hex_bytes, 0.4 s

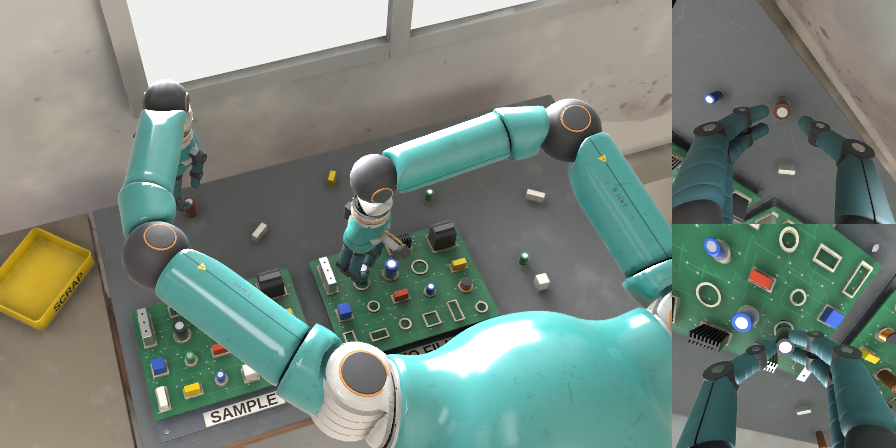R 54 1209 740, -4 100 -3, -67 -4 -74, 12, tips 0 -16 145, 12 13 146, -12 14 147. L -263 1221 906, 0 100 0, 45 0 90, 32, tips 0 25 145, 12 -24 147, -12 -25 147. Base. Camera 1289, 0 83 56, 100 -1 0

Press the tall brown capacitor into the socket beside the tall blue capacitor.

8017FB81080E80C7FFFFF80080080080080080080080080080380180A800800800BE8800800800800800800800800800800800800
